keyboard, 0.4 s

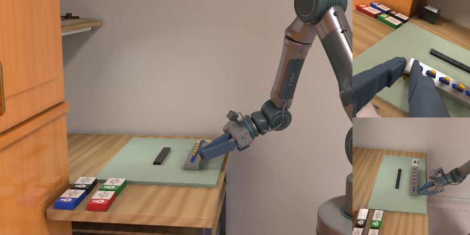R 76 473 1713, -89 46 -6, -8 -3 100, 12. Base. Camera 536, 0 21 98, 100 1 0

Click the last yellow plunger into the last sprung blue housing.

> a30 r4 w20 i3 e12 j6 x3
